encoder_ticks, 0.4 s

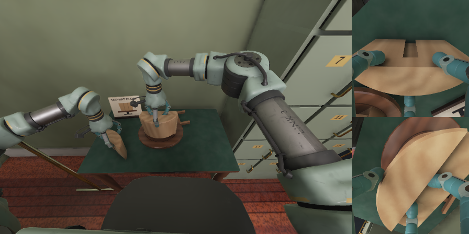R joints 103 -5 -102 70 -102 99 -140, 498 107 216, -2 0 -100, 100 5 -2, 58, tips 0 -47 147, 27 18 145, -25 18 145. L joints 71 63 -73 111 -136 113 97, 437 350 121, 0 0 -100, 4 100 0, 75, tips 0 43 147, 41 -24 146, -39 -24 147. Torso joints 361. Base. Camera 104 6 618, 70 3 -71, 4 -100 0
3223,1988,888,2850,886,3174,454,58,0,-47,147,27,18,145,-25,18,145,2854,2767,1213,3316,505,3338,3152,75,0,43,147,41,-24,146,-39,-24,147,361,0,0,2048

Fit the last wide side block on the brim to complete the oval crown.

3223,1987,886,2846,880,3169,453,42,0,-25,143,24,12,144,-23,10,143,2855,2763,1212,3312,505,3338,3151,49,0,26,143,21,-14,143,-17,-10,141,361,0,0,2048
